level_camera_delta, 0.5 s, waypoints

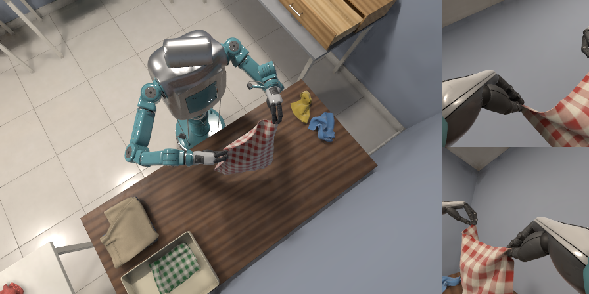R 20 975 268, 78 54 31, 62 -64 -45, 0, tips 14 41 125, 22 47 125, 6 48 126. L 231 931 400, 16 61 -77, -12 79 60, 0, tips 11 -40 125, 21 -46 124, 4 -51 127. Base. Camera 1487, 0 96 29, 100 0 0

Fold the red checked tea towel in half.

R500500500500500500500t504527488i496483492m498489494 L504500502500499500500t505491497i500503499m501505498 B500500500
